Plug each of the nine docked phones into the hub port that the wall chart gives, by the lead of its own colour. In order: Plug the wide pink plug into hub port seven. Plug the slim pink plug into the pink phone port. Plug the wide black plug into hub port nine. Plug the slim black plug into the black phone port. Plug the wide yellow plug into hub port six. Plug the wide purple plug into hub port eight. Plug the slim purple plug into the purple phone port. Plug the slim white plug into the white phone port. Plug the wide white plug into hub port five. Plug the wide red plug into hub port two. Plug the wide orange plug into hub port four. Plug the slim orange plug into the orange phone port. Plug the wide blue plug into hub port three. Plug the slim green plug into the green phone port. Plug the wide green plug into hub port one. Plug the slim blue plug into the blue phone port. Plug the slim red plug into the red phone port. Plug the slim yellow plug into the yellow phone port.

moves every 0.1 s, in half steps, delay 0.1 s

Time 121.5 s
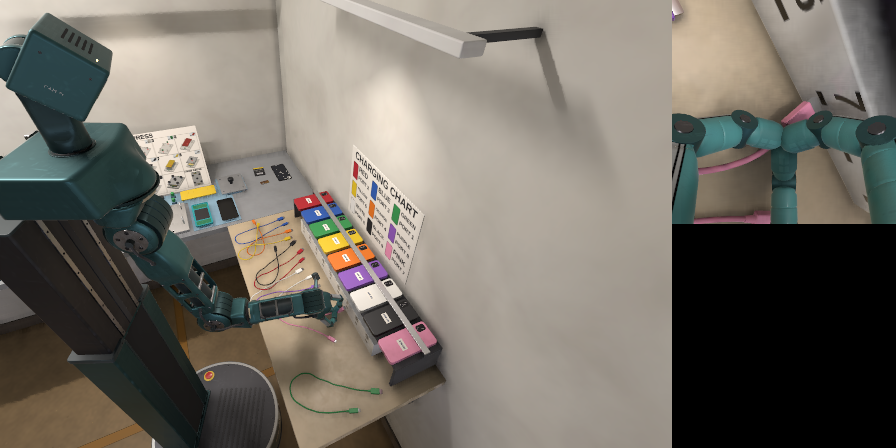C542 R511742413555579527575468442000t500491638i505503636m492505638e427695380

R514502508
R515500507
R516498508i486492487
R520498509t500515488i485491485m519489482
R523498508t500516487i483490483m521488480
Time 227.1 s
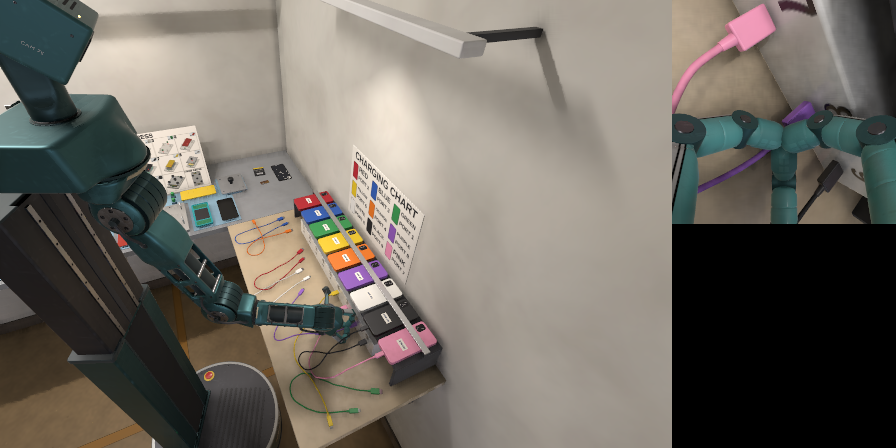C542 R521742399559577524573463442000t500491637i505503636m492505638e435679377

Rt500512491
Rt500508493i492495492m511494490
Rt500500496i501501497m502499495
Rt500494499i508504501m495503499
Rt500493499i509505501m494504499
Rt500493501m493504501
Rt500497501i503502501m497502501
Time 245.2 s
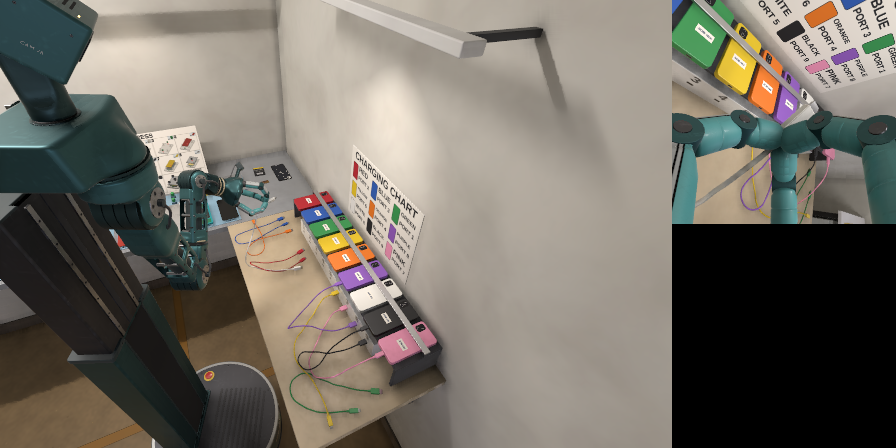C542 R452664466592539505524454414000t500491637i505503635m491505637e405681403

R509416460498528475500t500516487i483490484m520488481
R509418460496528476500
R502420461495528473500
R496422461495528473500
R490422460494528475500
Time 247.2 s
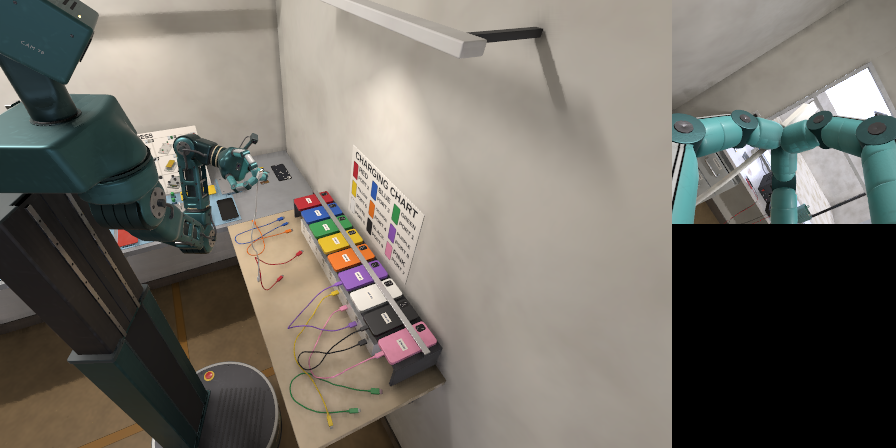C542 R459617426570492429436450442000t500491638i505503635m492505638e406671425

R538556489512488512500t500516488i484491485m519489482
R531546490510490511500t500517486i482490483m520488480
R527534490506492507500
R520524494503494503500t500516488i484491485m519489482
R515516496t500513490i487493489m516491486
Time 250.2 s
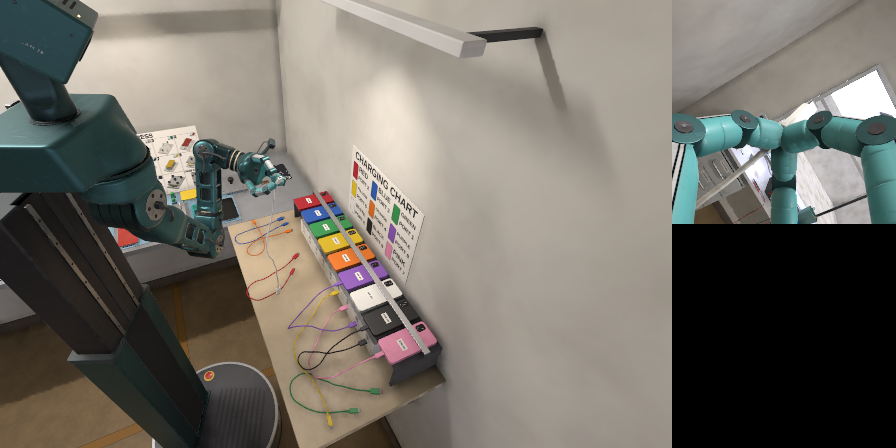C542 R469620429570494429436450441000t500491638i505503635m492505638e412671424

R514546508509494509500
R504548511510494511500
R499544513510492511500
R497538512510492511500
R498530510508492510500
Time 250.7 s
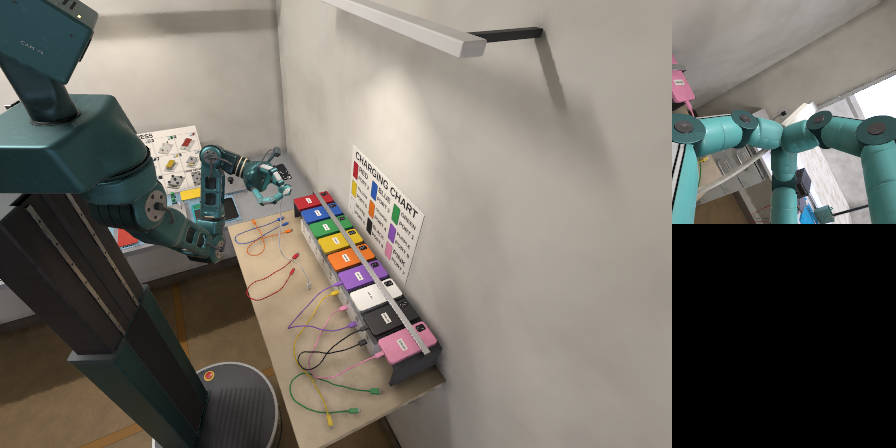C542 R472632432574505433444450434000t500491638i505503635m492505638e413673420

R499522506507494510500
R499512502
R500504500
hold
hold
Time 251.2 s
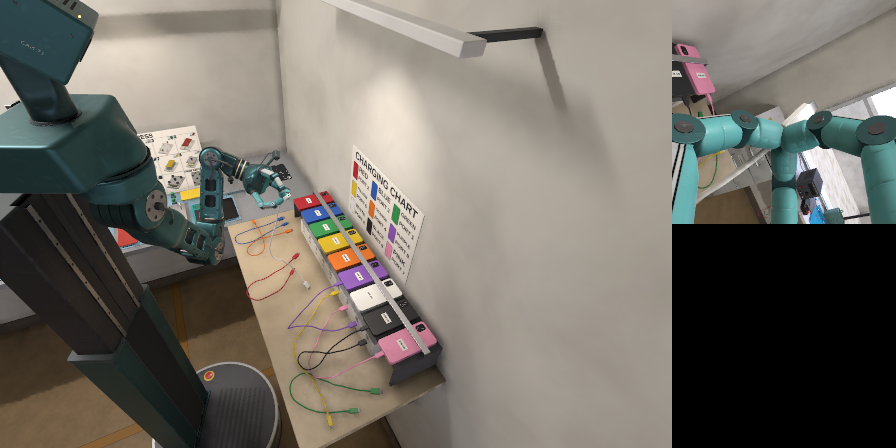C542 R472636433576512436449450430000t500491638i505503635m492505638e412674419

hold
hold
R496512489504496502500
R492530479505492504500
R488550468504490506500
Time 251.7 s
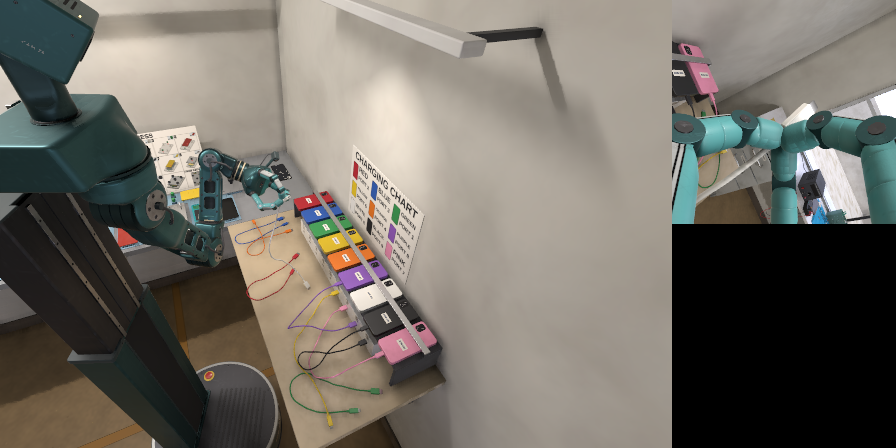C542 R471638432577514438451451428000t500491638i505503635m492505638e412674418

R486568463506490507500
R493582466510492511500
R504586473511496518500
R516578483515498525500i486492488m516490485
R527568495520500529500t500515488i485491486m518489483
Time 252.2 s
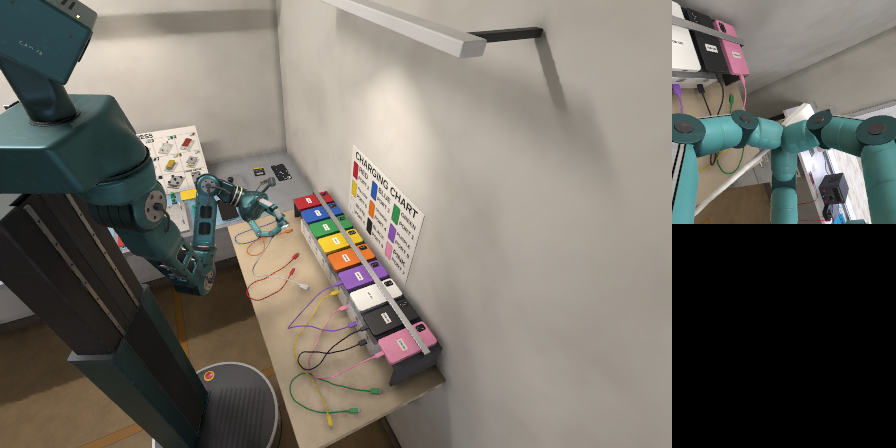C542 R470659424579527445461452421000t500491638i505503635m492505638e409682399

R533562504522500530500t500516487i483490484m520489481
R538562509522500530500t500517486i482490483m521488480
R540560503522500530500
R542558495522498530500
R540554490522496530500
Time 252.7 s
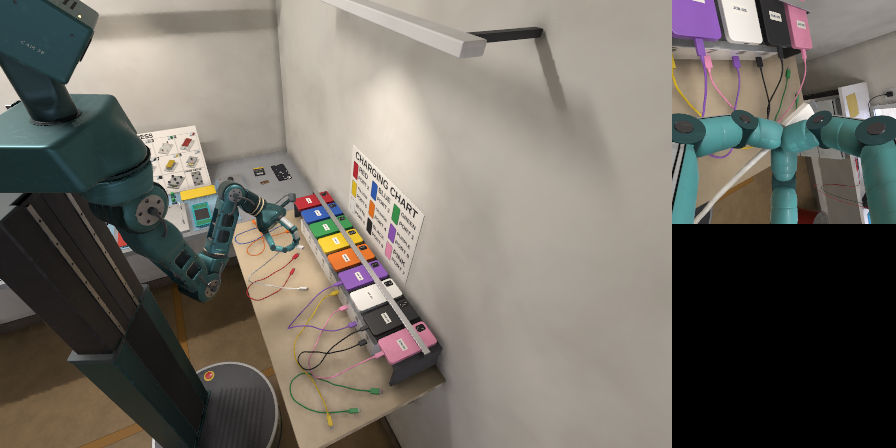C542 R480677425567558453473459413000t500491638i505503636m492505638e414682395

R537552486521494532500
R535548485520490529500
R534546483518484528500
R531544481515478525500t500516487i484491484m519489481
R529540480512472521500t500514490i486492488m517490485
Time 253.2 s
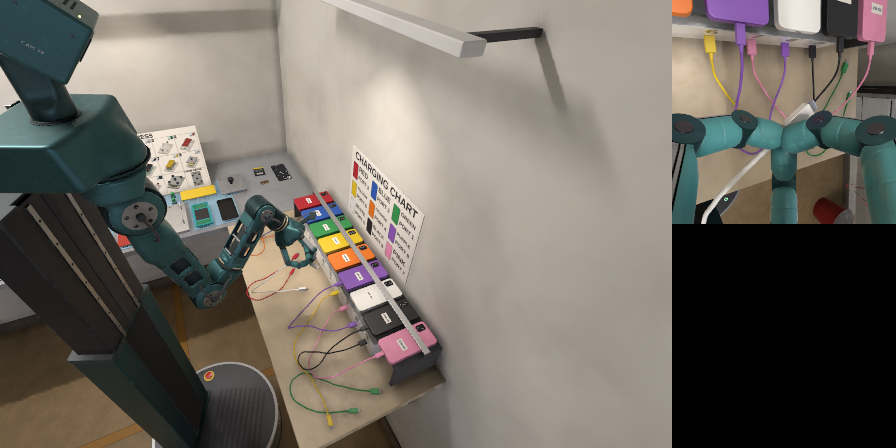C542 R489691421551581470492470405000t500491638i505503636m492505638e419683390

R527538479508468517500t500513490i487493489m516491486
R528538478505466513500t500514489i486492487m517490484
R529538476503466508500t500513490i487492489m516491486
R528538473502466505500t500515488i485491486m518490483
R527542470501466503500t500513490i487492489m516491486
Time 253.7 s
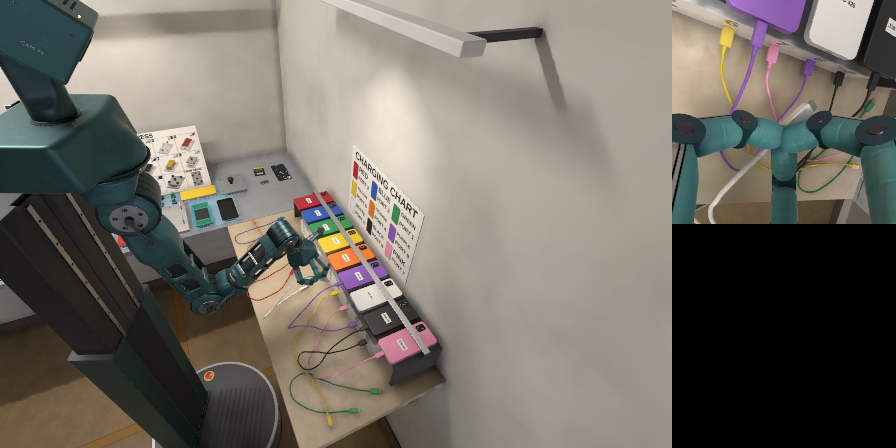C542 R497702415546588490524476406000t500491638i505503636m492505638e422683385

R530544468501466498500i487492488
R534548460500466496500
R537550458499466493500
R536548459500466491500
R533542467501468489500t500514489i486492487m517490484
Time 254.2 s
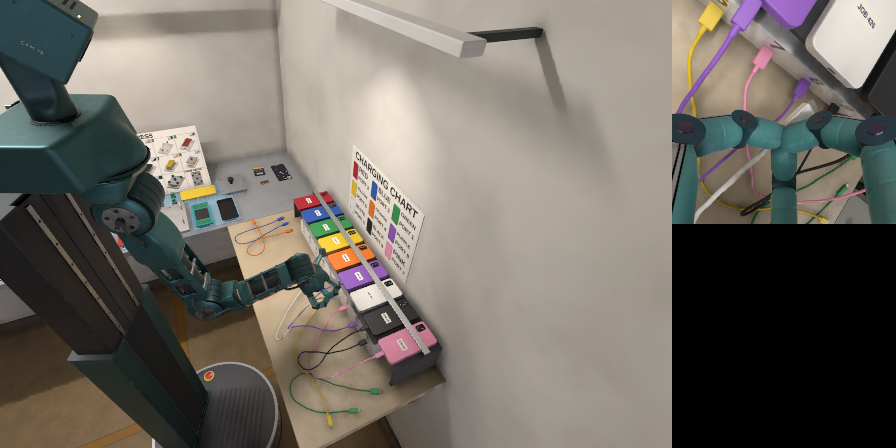C542 R506715406550587505552475418000t500491638i505503636m492505638e424682381

R528532478502468492500t500513490i487492488m516491486
R521520488500470496500
R521512498498476499500
R522510506499482502500
R520506509499488502500
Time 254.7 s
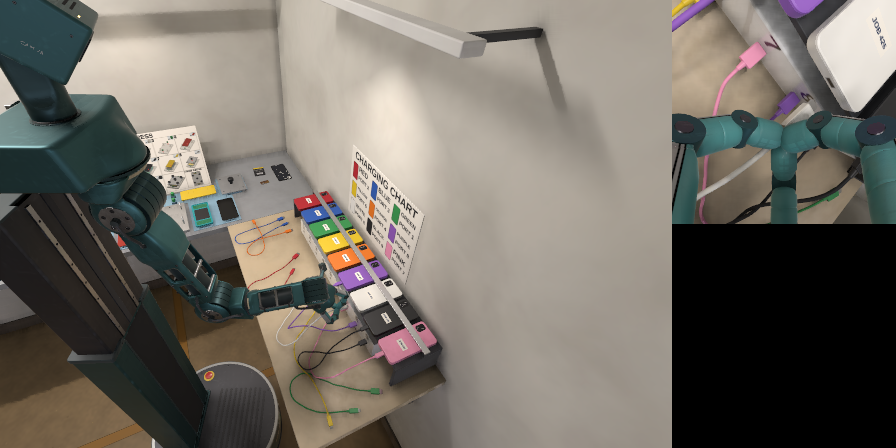C542 R512721402550584519570473434000t500491638i505503636m492505638e430681379

R515504507500492500500
R507502503
R502498501500498500500
hold
R500500500
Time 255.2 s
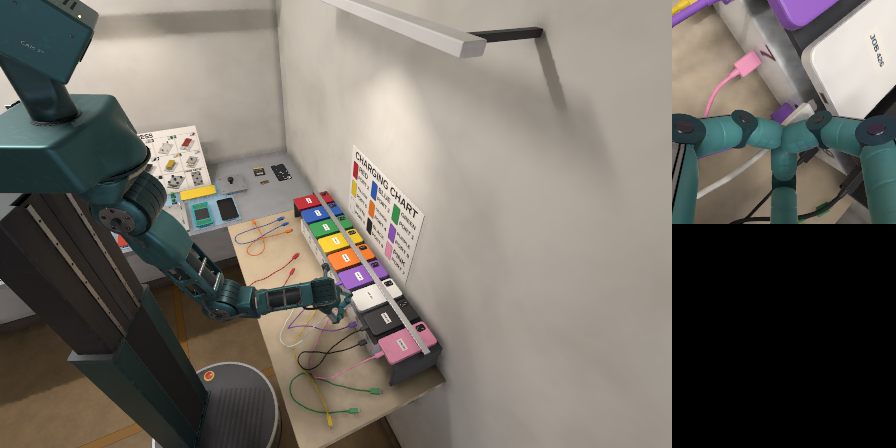C542 R515722403549584522574473438000t500491638i505503636m492505638e435679379

R500502500501500498500
R503502499502498492500
R504500500505496485500
R506500501
R505500503
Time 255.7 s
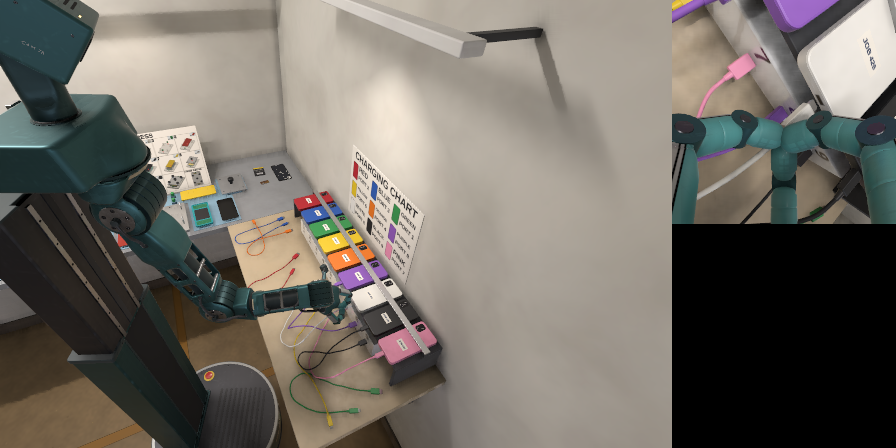C542 R516722403554580525573470439000t500491638i505503636m492505638e433680378

R509500504501500498500
R511500505
R513500506
R515498507t500515488i485491486m518490483
R518498508t500516487i484490484m519489481
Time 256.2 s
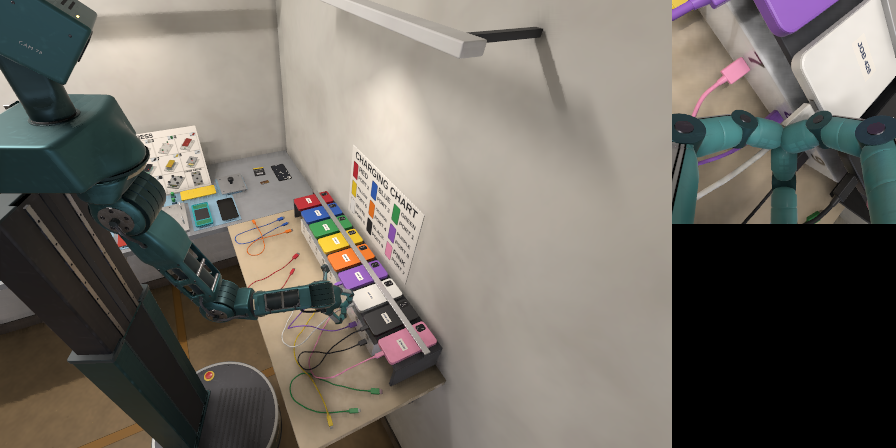C542 R517723404555580525573470439000t500491638i505503636m492505638e434680378

R522500510t500518486i482490482m521488479
hold
hold
R509498504
R504498502
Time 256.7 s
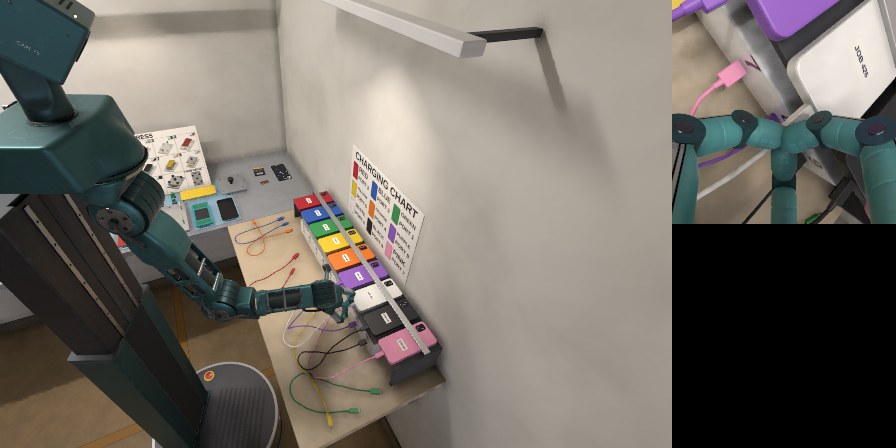C542 R518722405554580525573470439000t500491638i505503636m492505638e435679379

R502500501
R500500500
hold
hold
R500500500t500516487i484491484m519489481
Rt500511490i489494489m514492486
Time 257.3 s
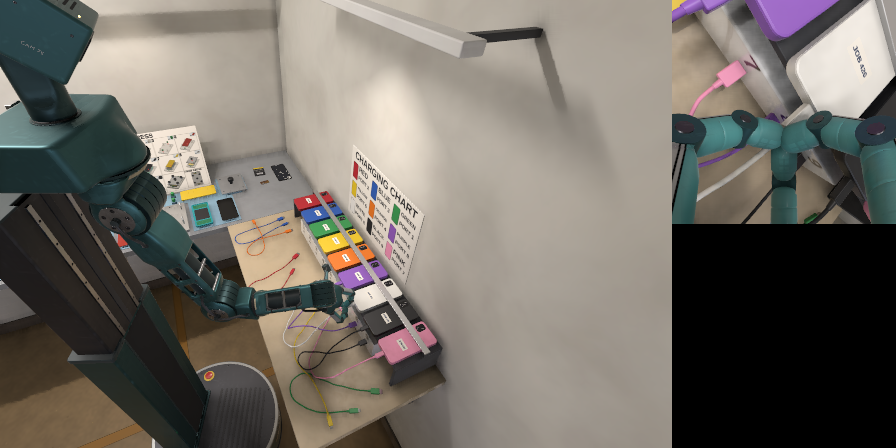C542 R518722405555579526573469439000t500491638i505503636m492505638e434680379

Rt500501495i500500496m503498494
Rt500494498i508504500m496503498
Rt500493499i509505501m494503499
Rt500493501m494504501
Rt500497501m497502501
hold
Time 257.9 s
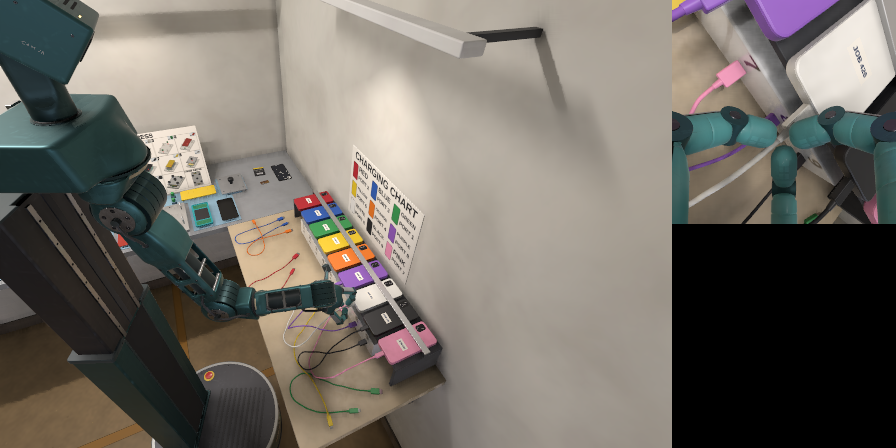C542 R518722405555580526573469439014t500484636i513507636m487508636e434680379

R498498499t500501500
R493494497
R484486492
R471480487502496496500
R459478488503492493500
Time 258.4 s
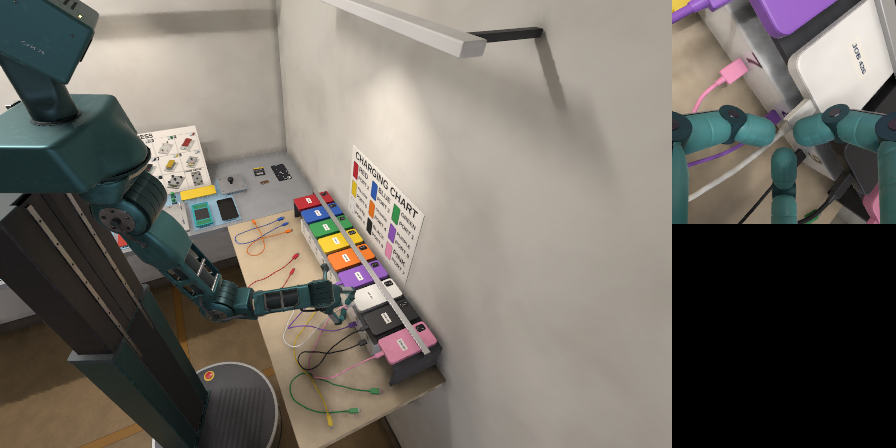C542 R517721404555580525573469439016t500484636i514508636m486508636e433680378

R449484514502484490500
R442492544501476489500
R438498564498472490500
R439502571498470490500
R438502573497470492500
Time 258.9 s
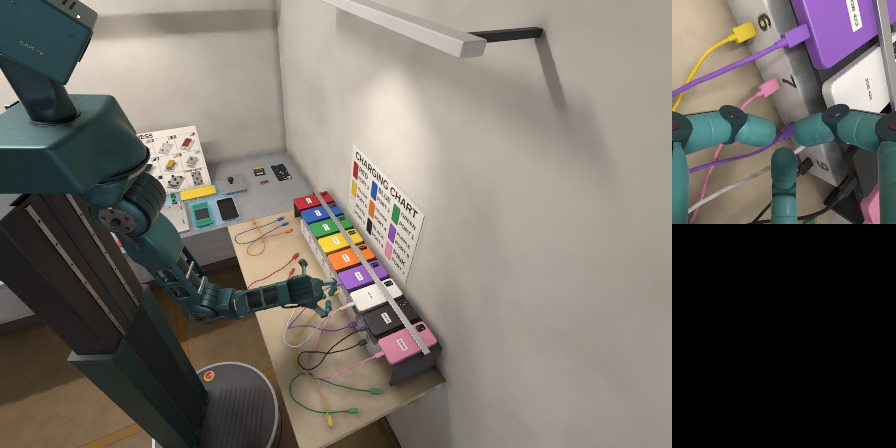C542 R503717411556575536579463451016t500484636i514508636m486508636e420683379

R437502570494470493500
R442514564493468497500
R450530556491468500500
R465552543489470506500
R479570528488470512500
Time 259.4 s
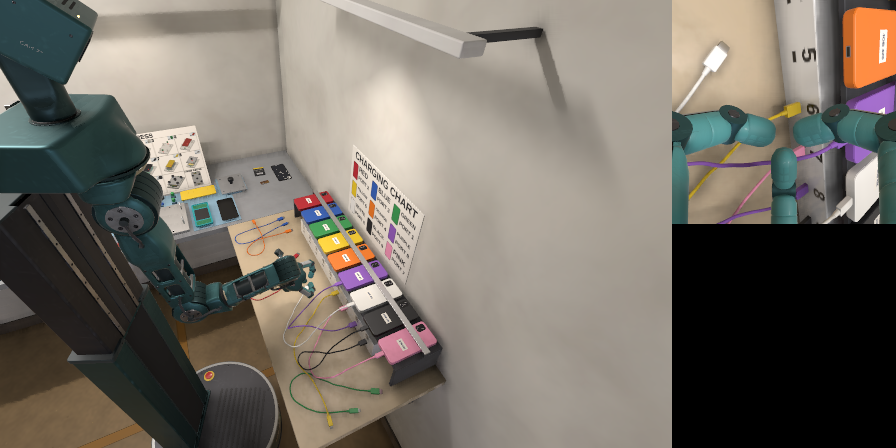C542 R487721429548575546588457478016t500484636i514508636m486508636e413684380

R485572519486474516500
R487566514485478517500
R491550511486482520500
R494534508489486519500
R495522506492492516500
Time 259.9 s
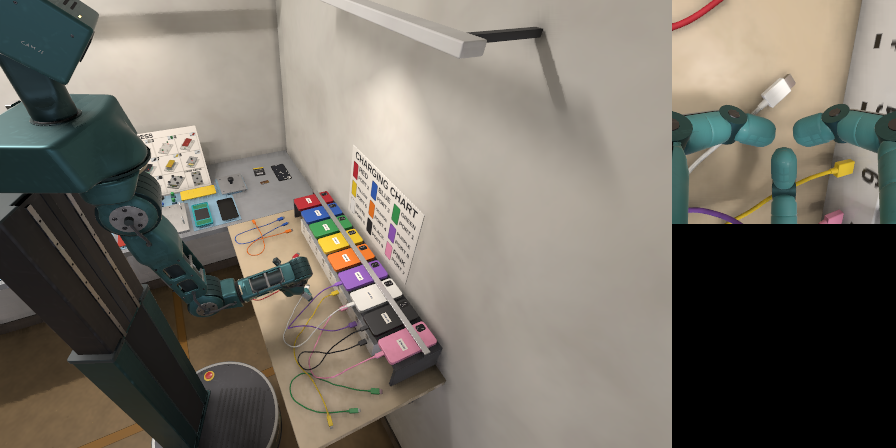C542 R482738435526585545595469504016t500484636i514508636m486508636e422683385

R496514505495496511500
R499506502497498505500
hold
hold
hold
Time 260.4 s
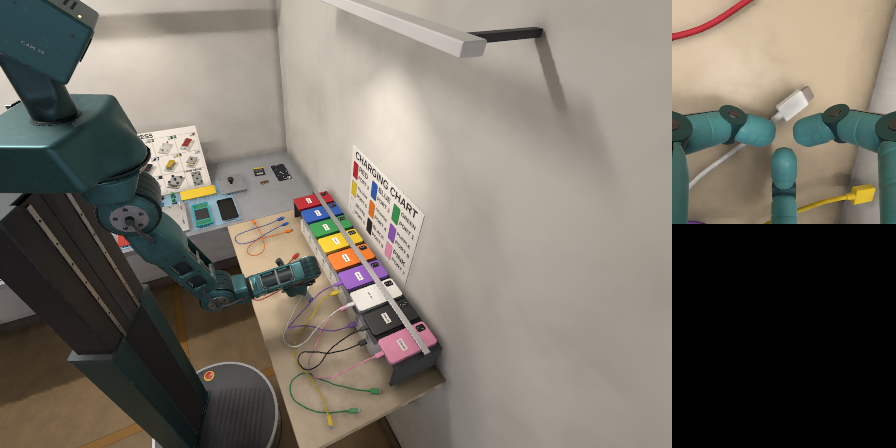C542 R481742436517589542597478509016t500484636i514508636m486508636e428681388

R502512505503500495500
R504524511503502493500
R505528513
R507526514499502502500
R505522509497500505500
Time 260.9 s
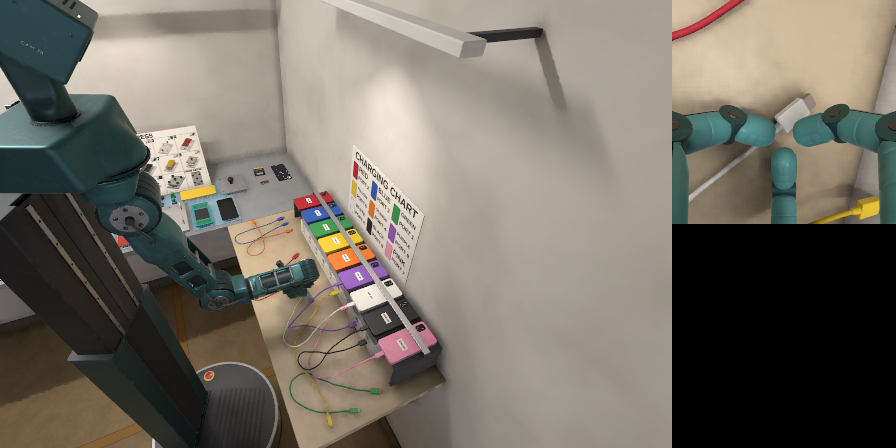C542 R482747438520588543596475508016t500484636i514508636m486508636e427681388

R502516505497500505500
R501508503
R500502500
hold
hold
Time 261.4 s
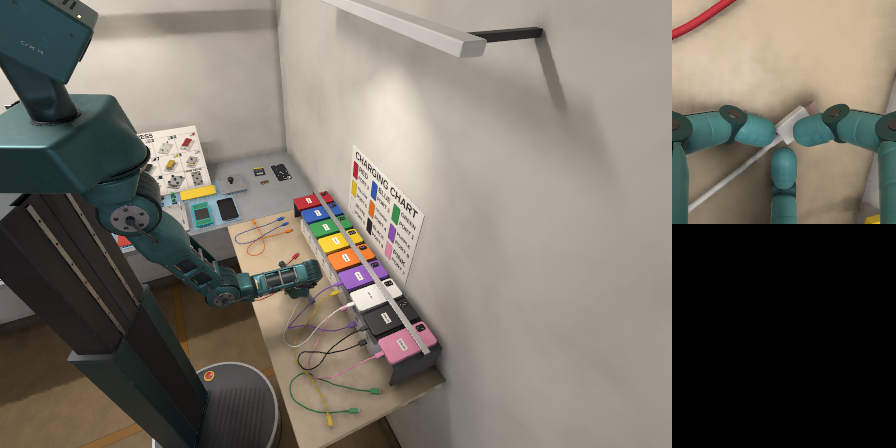C542 R482749439517589542597477508015t500484636i514508636m486508636e431680390

Rt500505500i496498500m504498500
R500502500
R498504499i496498500
R500504500500500500500t500502499i496498498m504498498
Rt500508495i489494492m511494492
Rt500512490i484491486m516491486
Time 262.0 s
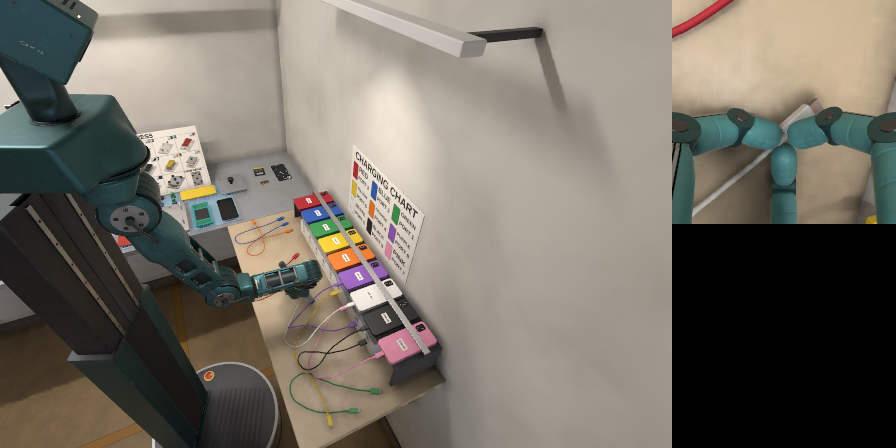C542 R482750439518589542597477508007t500489636i510506636m490506636e431680390

Rt500511492i487493490m515492488
Rt500509494i491495494m512493491
Rt500508495i493496495m510494492
Rt500506496i495497497m509495494
Rt500505498i497498499m507496496
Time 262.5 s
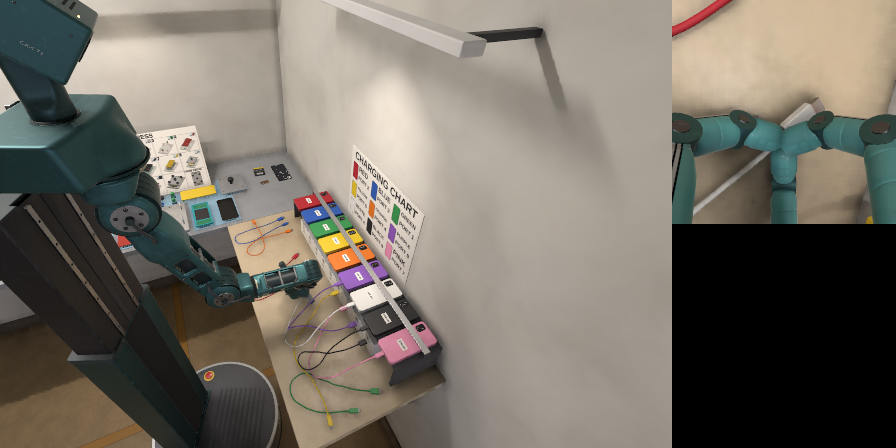C542 R482750439518589542597477508001t500491635i506503633m491505636e431680390

Rt500508495i493496495m511494492
R499500502t500513490i487492488m517490485
R499496502t500515488i485491486m519489482
R499492502
R500490500t500512491i488493490m515491487
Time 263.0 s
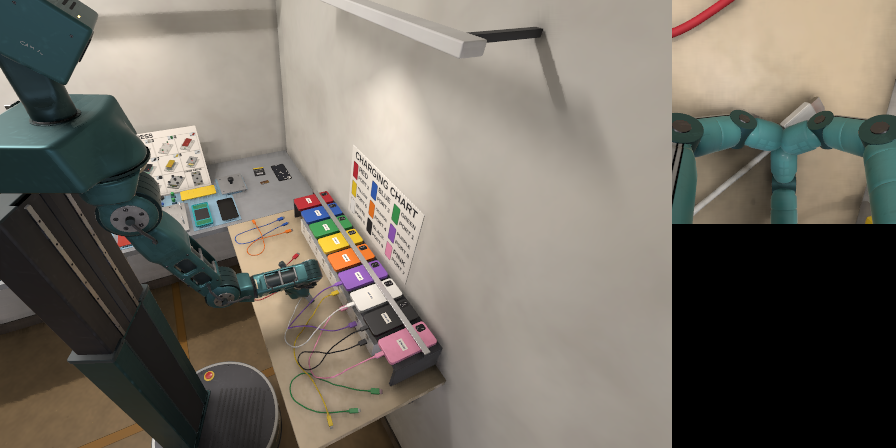C542 R482749439517589542597477508001t500491636i506503634m491505636e431680390

R500490500t500511492i489494491m514492488
R501492498
hold
hold
hold
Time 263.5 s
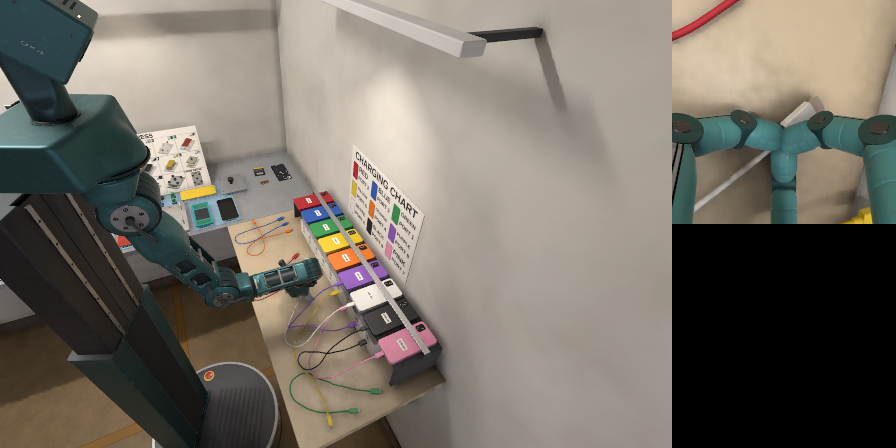C542 R482747439517589542597477508000t500491636i505503634m491505636e430680389

R500490500500502500500
R500482500500504500500
R499482502501512498500
R499486502503520499500
R502490501503524497500
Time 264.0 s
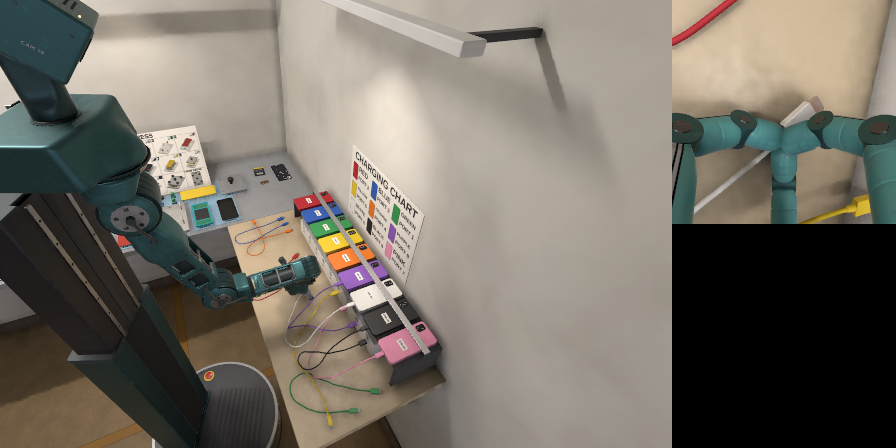C542 R482744439520589541597477502000t500491636i506503634m491505636e429681389

R504494502503528497500
R508496506503530497500
R512496508503530497500
R517496510503528497500
R520498509503528497500
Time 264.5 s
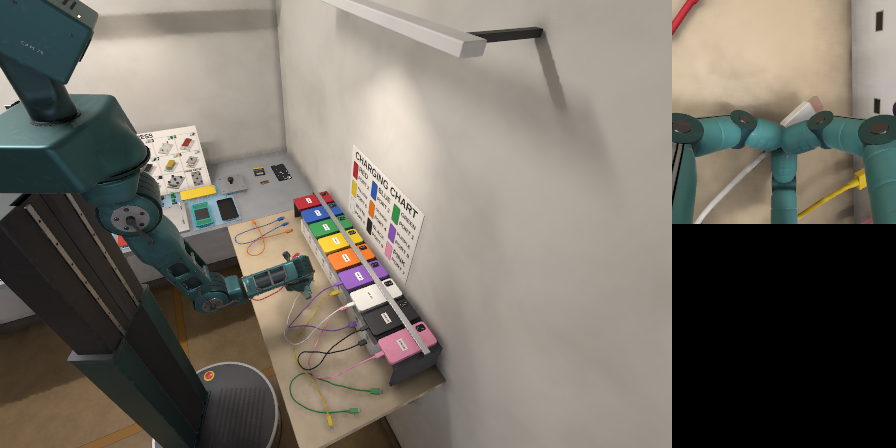C542 R485742440534587536593475473001t500491636i506503634m491505636e423682387

R521498512503530497500
R521498512503530497500
R521498512503528497500
R519500511502528496500
R516500509502526496500
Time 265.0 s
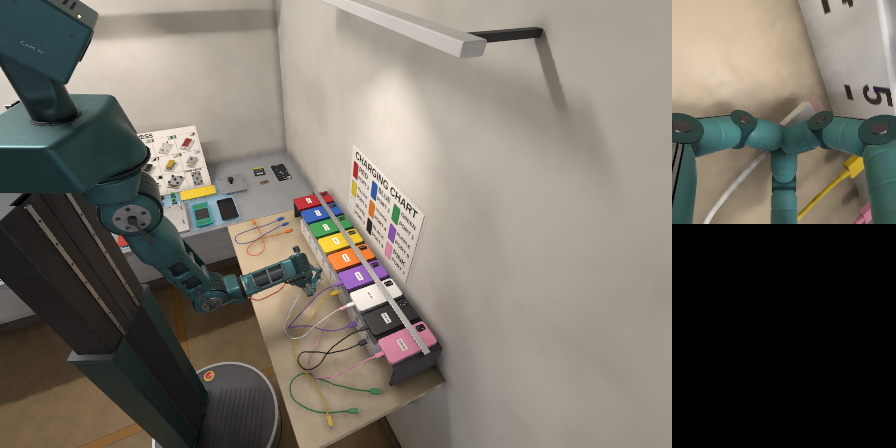C542 R491742443544585528583474450001t500491636i506503634m491505636e422682387

R513502506503522497500
R513502506503514499500
R515502507501508498500
R511500505
R504500502500500500500
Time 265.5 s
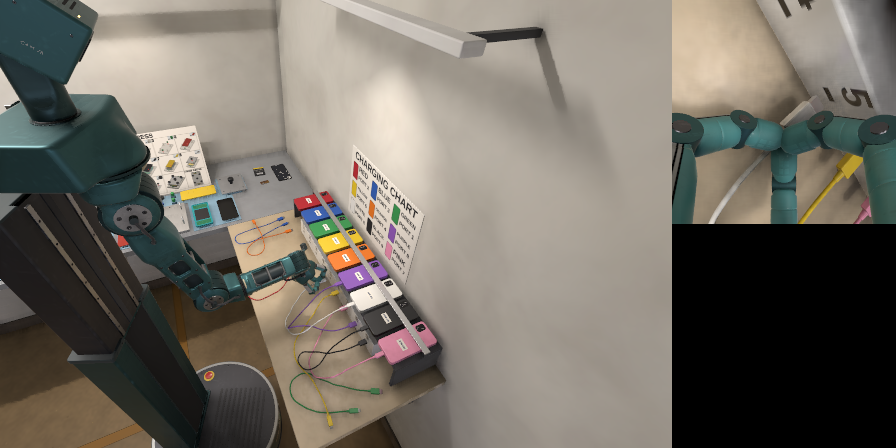C542 R495742445549584522574473438001t500491636i506503634m491505636e423682388

hold
hold
R503502499502502501500
R507502499503504499500
R509502500
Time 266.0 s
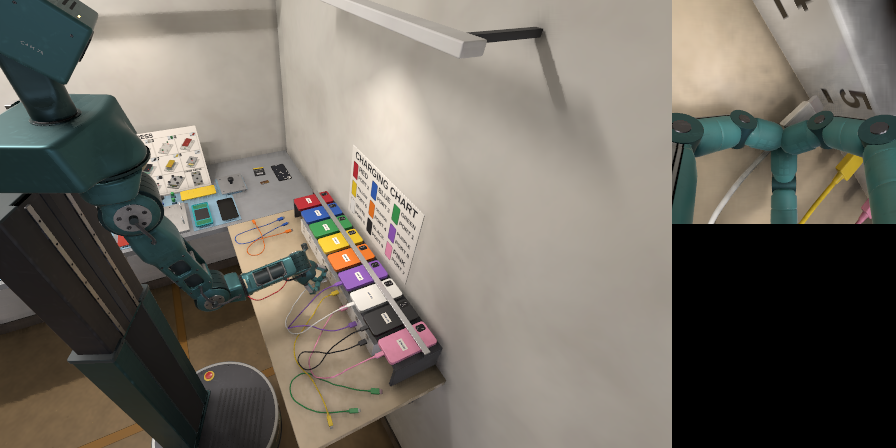C542 R496743445549584522573474437001t500491636i506503634m491505636e423682388

R507500503
R511500505
R513500506
R515500507
R516498509t500512491i488493490m515491487
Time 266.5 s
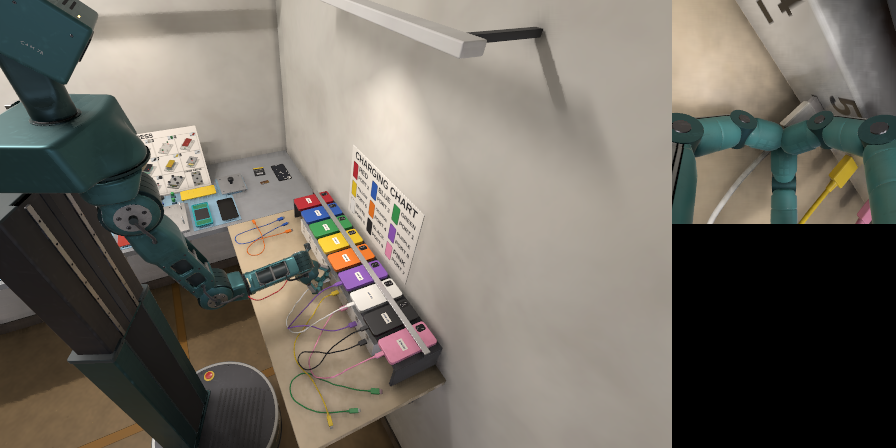C542 R498743446549584522573474437001t500491636i505503634m491505636e425681389

R520496509t500513490i487492488m517490485
R522496510t500515489i485491487m519489483
Rt500515488i484491486m519489482
hold
R507498503
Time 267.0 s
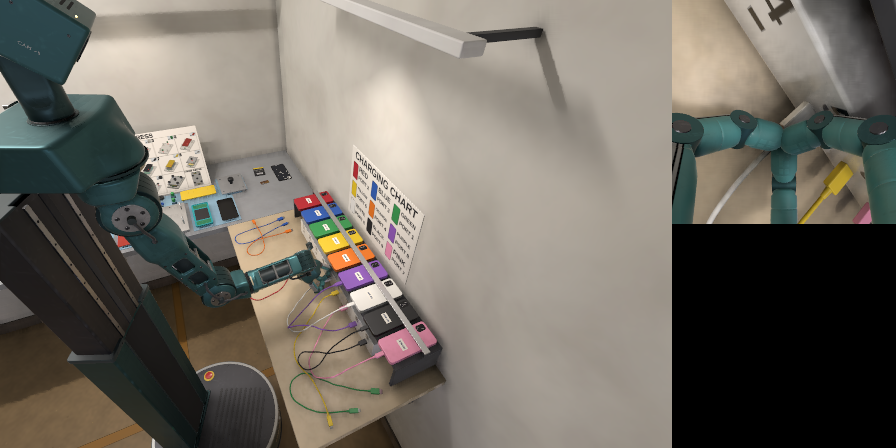C542 R499743446549584522573474437000t500491636i505503634m491505636e428681391

R502498501
R500500500
R498500499
R497500497
Rt500514489i486492487m518490483
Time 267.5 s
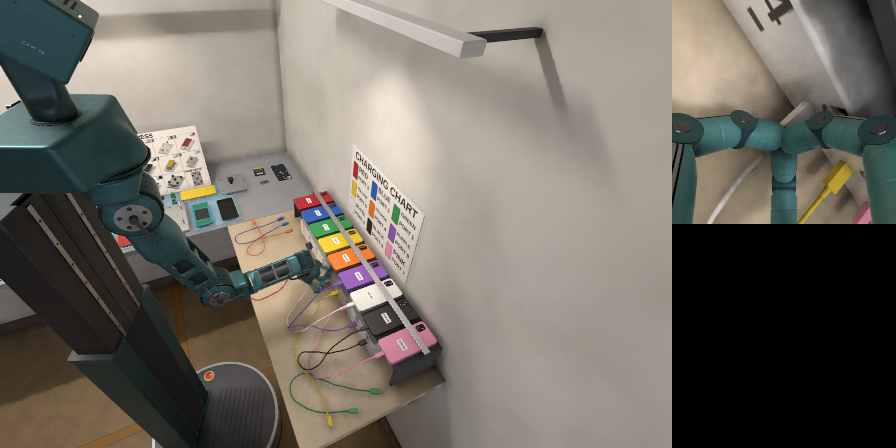C542 R499743446550584522573474437000t500491636i505503634m491505637e426681390

Rt500512492i489494491m515492488
Rt500513491i487493489m516491486
Rt500514490i487492488m517490485
Rt500509493i491495492m512493489
Rt500500497i501500498m503498495
Rt500494499i508504501m496503499
R498500499t500493500i508505502m494503500
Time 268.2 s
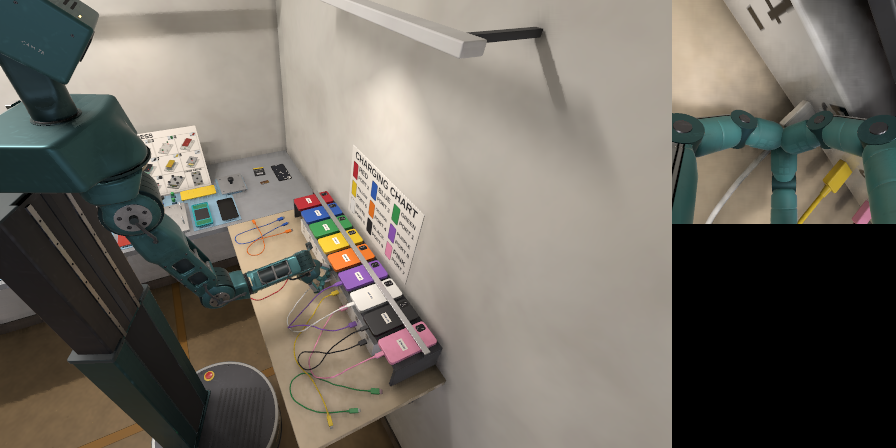C542 R499743446550584522573474437001t500491637i506503634m492505637e426681390

Rt500493501m494504501
Rt500497501m497502501
Rt500500501i504502502
R502498501t500501500
R495492497i504502502
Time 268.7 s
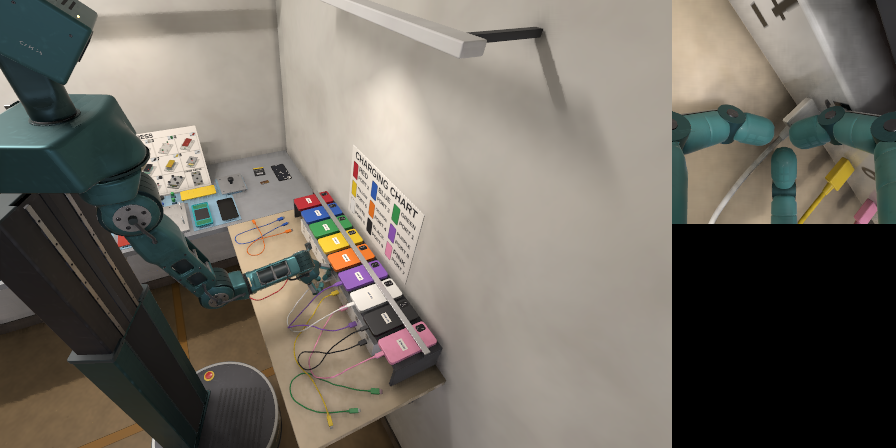C542 R499743446550584522573474437014t500483637i512507635m486508636e426681390

R484484492i504502502
R470474488499496502500
R456472491498488504500i501500500
R452480522497478503500i499499499
R452494557497470503500
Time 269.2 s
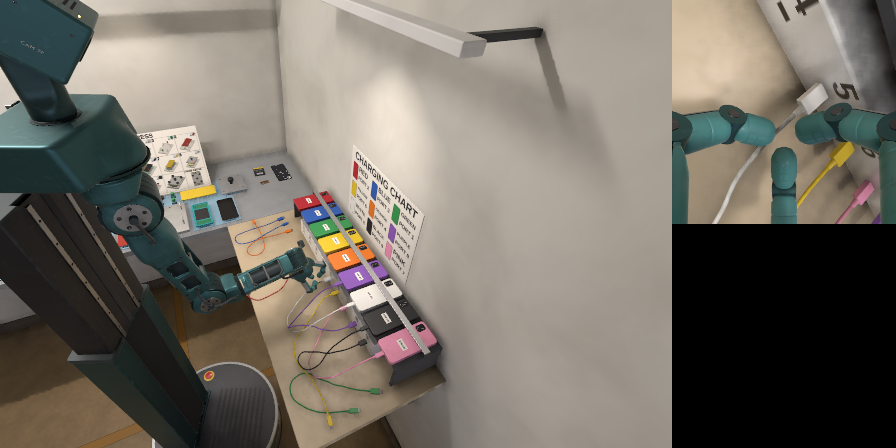C542 R491737445547585525577474441017t500484636i515509637m486508636e421683387

R448504575496466505500
R442508579495466506500
R437510579495464506500
R439510575496464505500
R446512565496468505500
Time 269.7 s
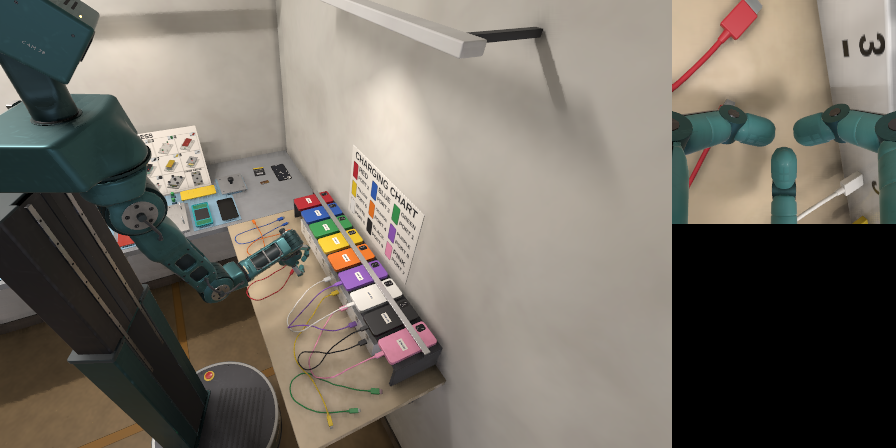C542 R476739465535588534592475470016t500484636i514508636m486508636e423681394

R454514556497474505500
R466514540498480504500
R478510525499486502500
R488504512
R497500503
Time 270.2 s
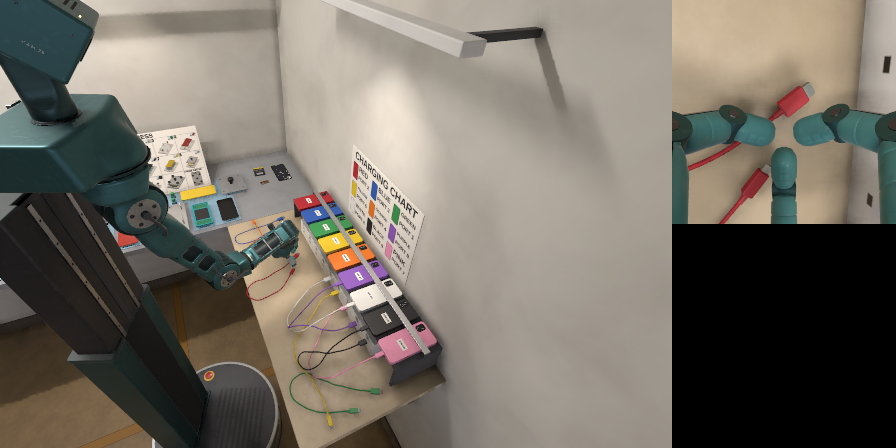C542 R466742477526589538597477489016t500484636i514508636m486508636e426678403

hold
hold
R506514507
R511528514
R511528514
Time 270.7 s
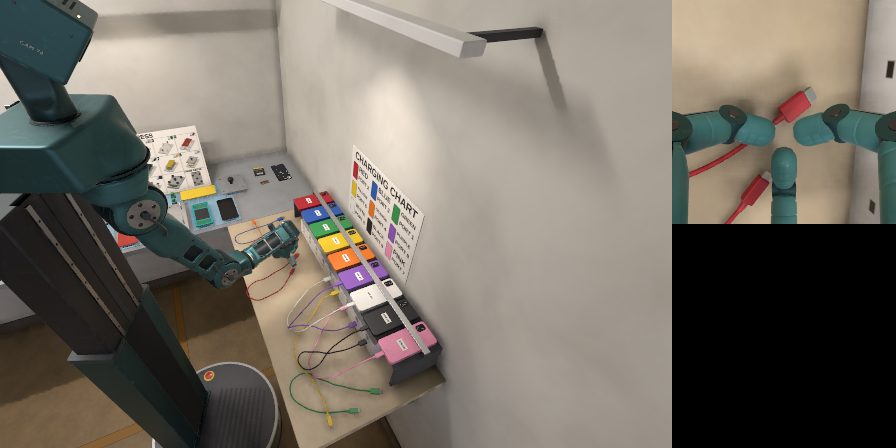C542 R466744478525589538597477489016t500484636i514508636m486508636e427678404

R507522510
R505518504
R504514502
hold
hold
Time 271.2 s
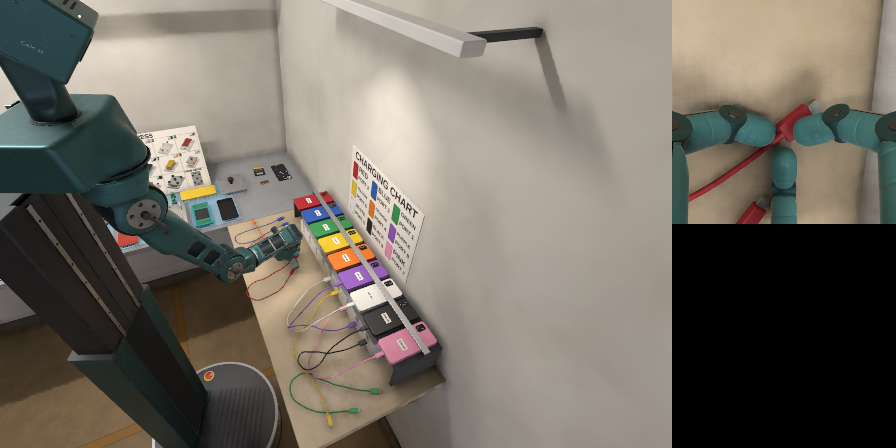C542 R468749480525589538597477489016t500484636i514508636m486508636e430676408

hold
R500502500
hold
R500500500
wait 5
Rt500504500i497498500m503498500
R502502501t500505500i496498500m504498500
Ri496498500m504498500
R500502500t500503498i496497497m504498497
Rt500508494i488493491m512493491
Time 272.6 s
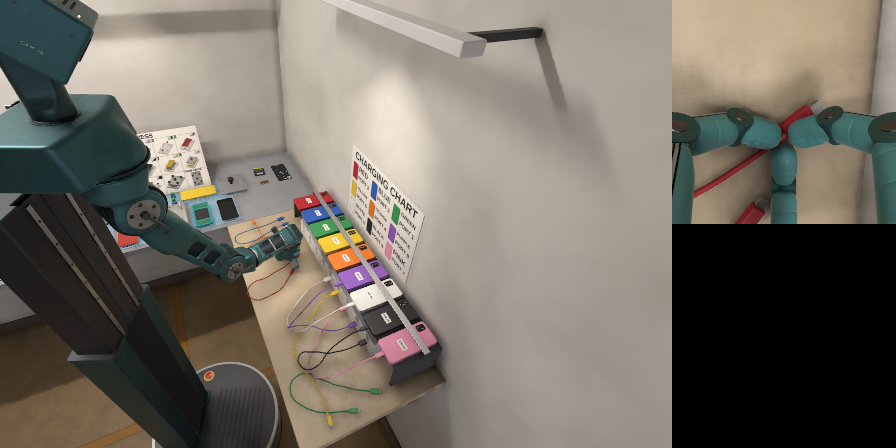C542 R468749480525589538597477489007t500489636i511506636m490506636e430675408

R500502500t500513491i483490486m517490486
Rt500508494i490494493m512493491
Rt500507496i494496496m510494493
Ri494497496m509495493
Rt500504498i497498499m506496496
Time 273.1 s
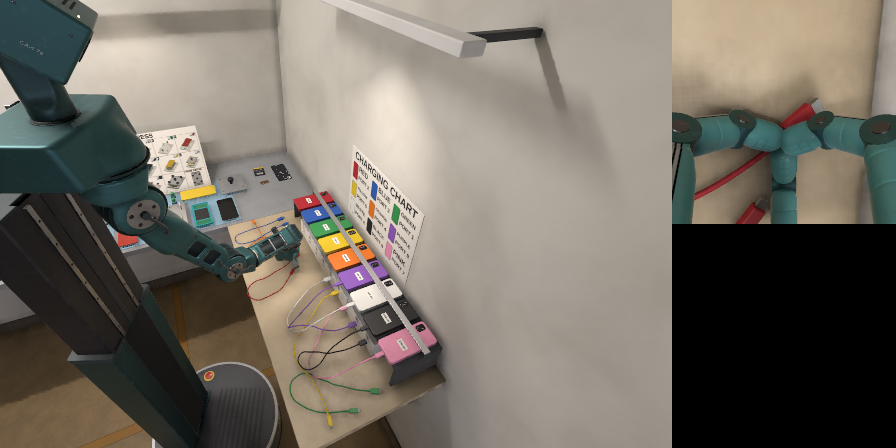C542 R468750480525589538597477489001t500490635i506503633m491505636e430675408

R500500500t500505497i496498498m507496495
R494486499500504500500t500510494i491495493m513492490
R485470500502508501500t500512491i488493489m516491486
R470454499503510499500t500511493i490494492m514492489
R455442497501514498500t500511492i489493491m515491487
